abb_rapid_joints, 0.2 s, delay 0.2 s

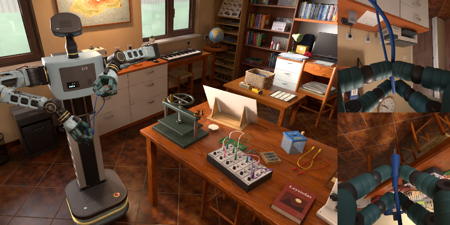R joints 110 54 -121 122 79 -33 -59, 485 -80 1053, 39 52 -76, -70 70 12, 5, tips 19 -9 131, 19 12 131, -19 5 130, -19 -5 130. L joints 116 42 -96 109 -99 41 126, 551 -7 1287, 61 -61 -50, 71 71 0, 0, tips 19 4 109, 19 -7 109, -19 -6 129, -19 7 129. Torso joints 780. Base. Camera 1538 -279 1730, -75 47 -47, 53 85 0
T_ROB_R: MoveAbsJ [110.3,53.5,-121.1,121.9,78.6,-32.6,-58.9], vmax, fine, tool0;
T_ROB_R: g_MoveTo 4.7;
T_ROB_R: Set_thumb [18.6,-8.6,131.0];
T_ROB_R: Set_index [18.6,12.3,130.6];
T_ROB_R: Set_middle [-18.6,5.3,130.0];
T_ROB_R: Set_ring [-18.6,-5.1,130.0];
T_ROB_L: MoveAbsJ [116.1,41.7,-95.8,109.3,-98.7,40.6,126.1], vmax, fine, tool0;
T_ROB_L: g_MoveTo 0.0;
T_ROB_L: Set_thumb [18.6,3.9,109.4];
T_ROB_L: Set_index [18.6,-6.8,109.3];
T_ROB_L: Set_middle [-18.6,-6.3,129.2];
T_ROB_L: Set_ring [-18.6,6.9,129.4];
Set_torso [780.1];
Set_base [0.0,0.0,0.0];

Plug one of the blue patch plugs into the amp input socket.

T_ROB_R: MoveAbsJ [110.3,53.5,-121.1,122.0,78.4,-32.6,-58.7], vmax, fine, tool0;
T_ROB_R: g_MoveTo 0.0;
T_ROB_R: Set_thumb [18.6,7.3,123.1];
T_ROB_R: Set_index [18.6,-11.8,117.6];
T_ROB_R: Set_middle [-18.6,-15.2,117.9];
T_ROB_R: Set_ring [-18.6,15.2,117.9];
T_ROB_L: MoveAbsJ [116.1,41.8,-95.8,109.5,-98.7,40.6,126.2], vmax, fine, tool0;
T_ROB_L: Set_thumb [18.6,-9.8,97.3];
T_ROB_L: Set_index [18.6,13.8,87.4];
T_ROB_L: Set_middle [-18.6,-2.8,127.7];
T_ROB_L: Set_ring [-18.6,3.3,128.0];
Set_base [8.5,-3.4,1.0];
